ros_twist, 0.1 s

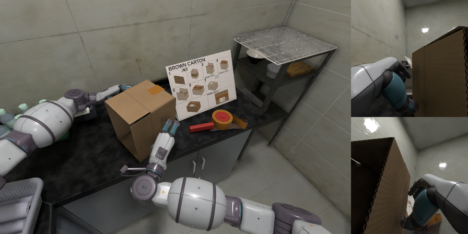R 618 94 135, 90 0 -43, 38 -45 81, 74, tips 21 11 154, 30 105 155, 6 105 154. L 774 282 139, 2 -78 -63, -68 45 -58, 74, tips 22 -10 153, 30 -105 154, 6 -106 155. Base. Head 6 46. Camera 160 8 702, 69 7 -72, 10 -100 0

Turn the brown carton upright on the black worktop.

right_twist: {linear: {x: 0.025, y: 0.031, z: 0.002}, angular: {x: 0.00, y: 0.00, z: 0.00}}
right_gripper: {position: 0.073}
right_thumb: {thumb_x: 0.000, thumb_y: 0.000, thumb_z: 0.000}
right_index: {index_x: 0.000, index_y: 0.000, index_z: 0.000}
right_middle: {middle_x: 0.000, middle_y: 0.000, middle_z: 0.000}
left_twist: {linear: {x: -0.027, y: -0.031, z: -0.001}, angular: {x: 0.00, y: 0.00, z: 0.00}}
left_gripper: {position: 0.074}
left_thumb: {thumb_x: 0.000, thumb_y: 0.000, thumb_z: 0.000}
left_index: {index_x: 0.000, index_y: 0.000, index_z: 0.000}
left_middle: {middle_x: 0.000, middle_y: 0.000, middle_z: 0.000}
cmd_vel: {linear: {x: 0.000, y: 0.000}, angular: {z: 0.00}}
head: {pan: 0.00, tilt: 0.00}
